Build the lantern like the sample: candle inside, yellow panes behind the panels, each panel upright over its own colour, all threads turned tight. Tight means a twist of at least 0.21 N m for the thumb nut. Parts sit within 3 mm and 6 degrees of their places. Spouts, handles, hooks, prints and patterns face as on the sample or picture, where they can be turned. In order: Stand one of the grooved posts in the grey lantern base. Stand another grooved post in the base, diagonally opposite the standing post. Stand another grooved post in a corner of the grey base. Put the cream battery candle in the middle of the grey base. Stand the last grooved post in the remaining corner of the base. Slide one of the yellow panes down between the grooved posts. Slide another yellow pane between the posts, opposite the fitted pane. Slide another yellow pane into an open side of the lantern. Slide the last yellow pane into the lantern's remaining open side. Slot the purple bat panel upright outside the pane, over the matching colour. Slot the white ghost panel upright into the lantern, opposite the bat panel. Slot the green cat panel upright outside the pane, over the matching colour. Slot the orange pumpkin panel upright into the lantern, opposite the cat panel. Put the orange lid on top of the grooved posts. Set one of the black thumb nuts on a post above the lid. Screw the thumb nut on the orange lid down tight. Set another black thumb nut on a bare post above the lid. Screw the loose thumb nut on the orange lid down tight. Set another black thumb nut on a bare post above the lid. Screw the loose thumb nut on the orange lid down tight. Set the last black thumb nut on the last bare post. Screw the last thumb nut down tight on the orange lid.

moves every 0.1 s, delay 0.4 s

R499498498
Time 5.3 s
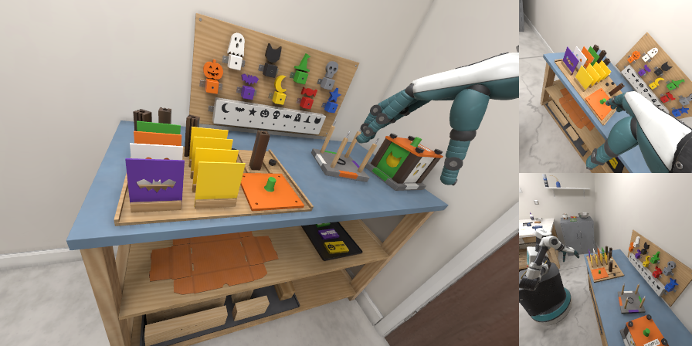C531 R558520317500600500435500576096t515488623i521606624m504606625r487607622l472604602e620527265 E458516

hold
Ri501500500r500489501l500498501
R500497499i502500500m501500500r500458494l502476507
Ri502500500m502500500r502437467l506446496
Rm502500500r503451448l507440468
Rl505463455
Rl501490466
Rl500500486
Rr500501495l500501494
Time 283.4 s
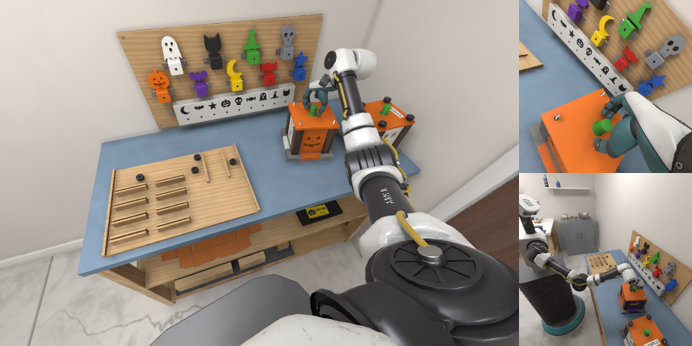C551 R553613421500600500445500584044t515517624i524576626m506576625r490540565l478539559e563587325 E471549

R467487486500499500500
R457502482
R453513481
R453519480499499500500
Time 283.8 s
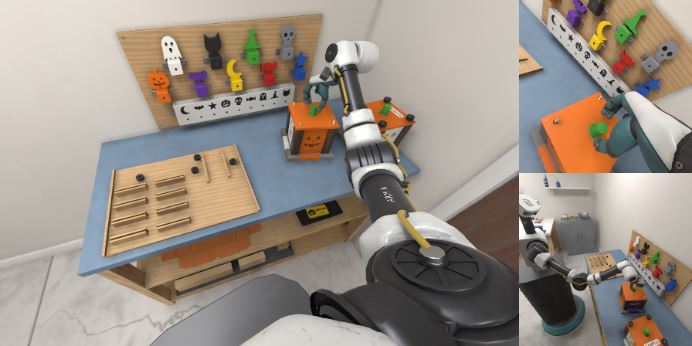C551 R550607420500600500446500584044t515517624i524576626m506576625r490540566l478539559e562586326 E471549

R453519480
R454519481500499501500
R452519481500499501500
R452518480500499500500
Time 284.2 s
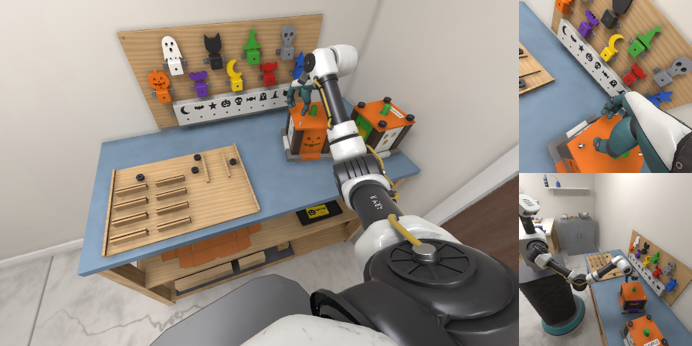C551 R532611413500600500445500583044t515517624i524576626m506576625r490540566l478539559e555596322 E471549

R453518481500499500500
R453519481500499500500
R454519481500499500500
R454518481500499500500
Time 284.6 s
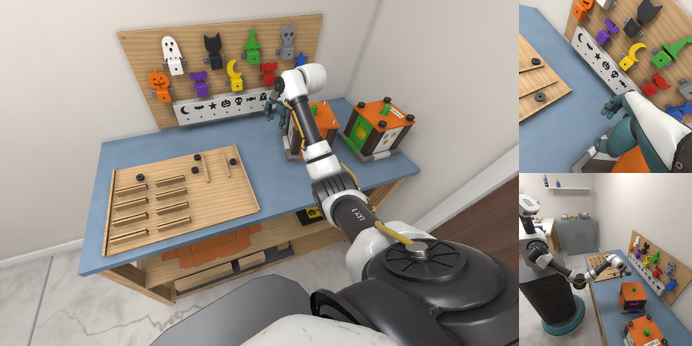C551 R512619405500600500444500583044t515517624i524576626m506576625r490540566l478539559e543606317 E471549

R455519481500499500500
R457524482500499500500
R465527485
R477529490500499500500
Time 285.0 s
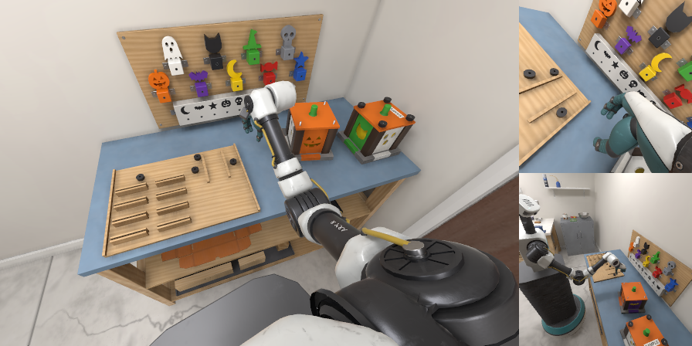C551 R493628398500600500442500582044t515517624i524576626m506576625r490540566l478539559e528612310 E471549

R489527495
R496522497
R498514498
R499508499
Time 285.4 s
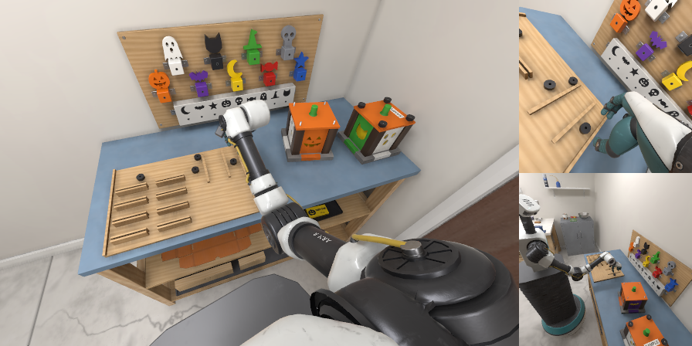C551 R479639392500600499441500581044t515517624i524576626m506576625r490540566l478539559e517615302 E471549

R499505499
R500502499
R500501498
hold
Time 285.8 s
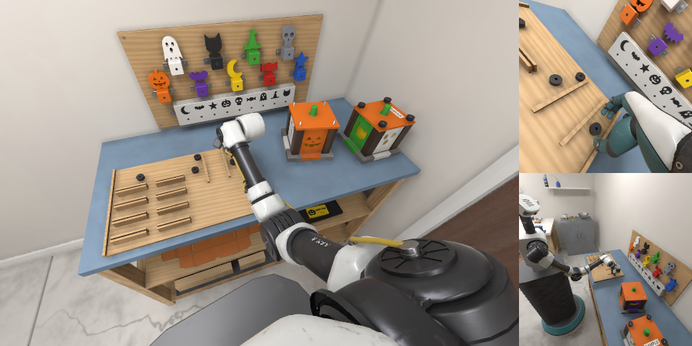C551 R477647392500600499441500581044t515517624i524576626m506576625r490540566l478539559e517617300 E471549

hold
hold
R500504499501500500500t500505500i500494500m500496500
R500510499
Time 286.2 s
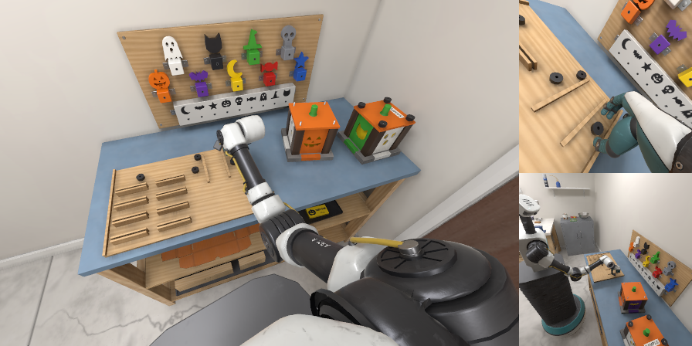C551 R478648392500600499441500581044t515517624i524576626m506576625r490540566l478539559e517617300 E471549

R500513498t500505500i500494500m500496500
R500510499t500504500i500494500m500496500
R500506499t500504500i500494500m500496500
Rt500504500i500494500m500496500
Rt500504500i500494500m500496500
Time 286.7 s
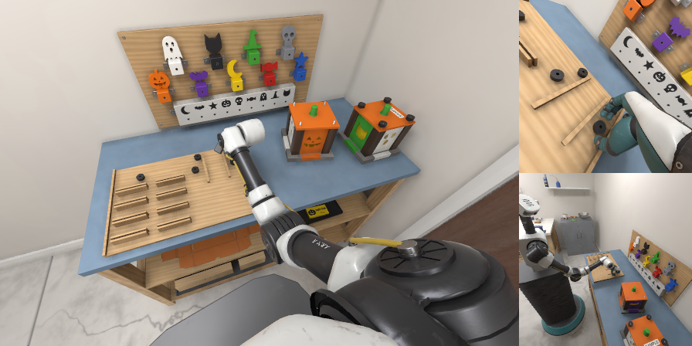C551 R478652392500600500441500581034t515522624i524571626m506572625r490540566l478539559e518618299 E471549

Rt500504500i500494500m500496500
Rt500499500i500499500m500496501
Ri500500499m500496500
Rm500495500
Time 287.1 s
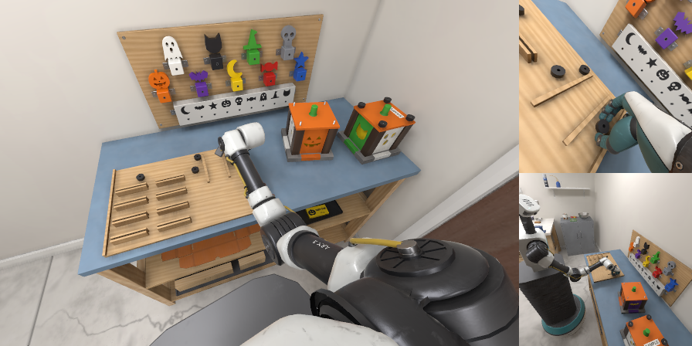C551 R478654392500600500441500581025t515526625i524564626m506567625r490540566l478539559e518618299 E471549

Rm500494500
Rt500502500m500499500
Rt500508499i499497500m500499499r500500499
Rt501512498i499496499m500498498r500500497l501500497
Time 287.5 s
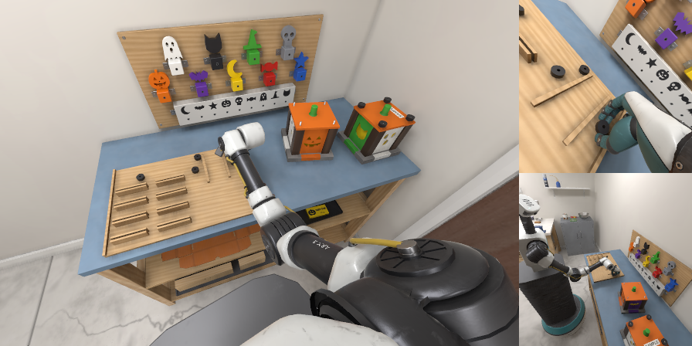C551 R478654392500600500441500581023t515524625i524563625m506562625r490540566l478539559e518618299 E471549

Rt500510498
R499496498t501510497i499495498m500495497r500500497
R499488498r500500497l501501497
R500477499m499495498r500500497
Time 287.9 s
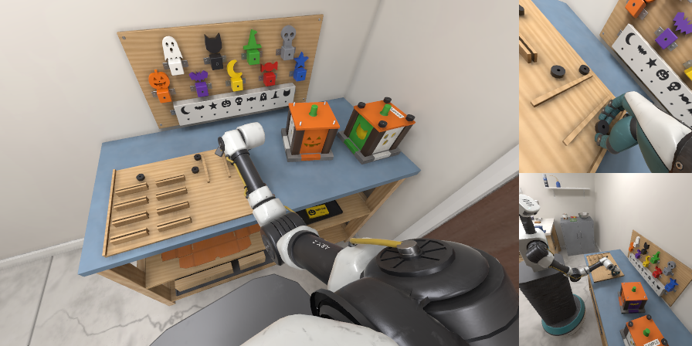C551 R478654392500600500441500581021t515526625i524563626m506562626r490540565l479539559e518618299 E471549

R501463500r500500497l500501498
R503454500r500500497l500500498
R509450501
R518451503r500501498l500501498
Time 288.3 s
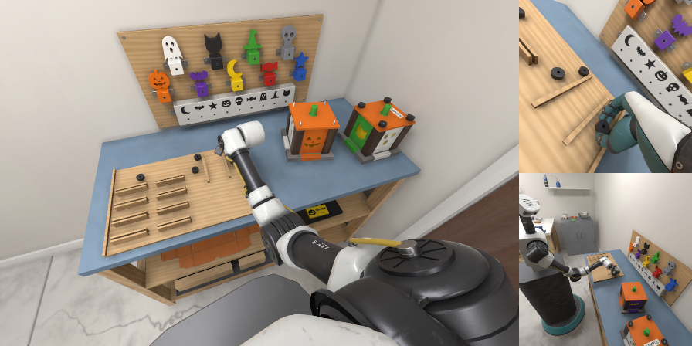C551 R478650391500600500441500581020t515526624i523562625m506561625r490540561l479540555e517618299 E471549

R530455506
R539463507
R545471508t500510498i500495499r499501499l500501499
R548475509
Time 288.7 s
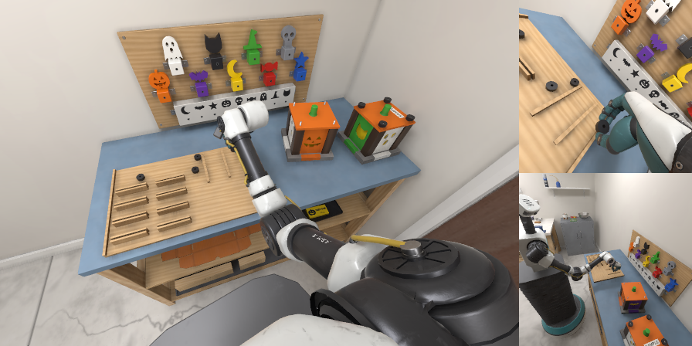C551 R482631393500600500441499581020t515527624i523563625m506561625r491540558l479540552e519614305 E471549

R549478509
R548479509r500501499
R548478509
R548478509
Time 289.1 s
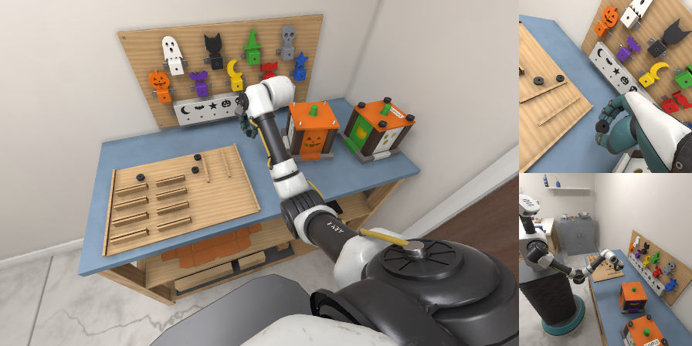C551 R500618396500600500441500581020t514527624i524562625m506561625r490541557l478542551e534610312 E471549

R548479509
R546480508
R540483507500500499500
R531489505
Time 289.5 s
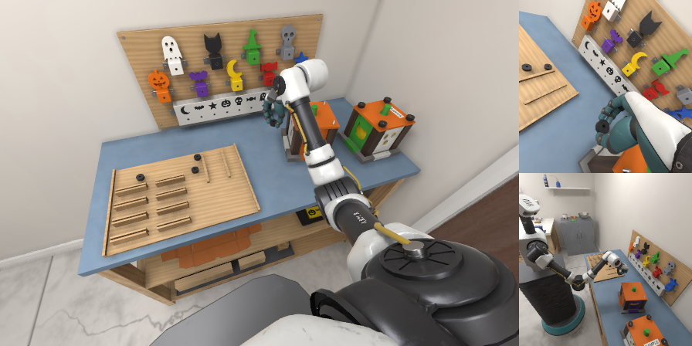C551 R520610401500600500441500581020t514527624i524562625m506561625r490542556l478542551e554603317 E471549

R518499503
R508507501
R501509499
R499506498
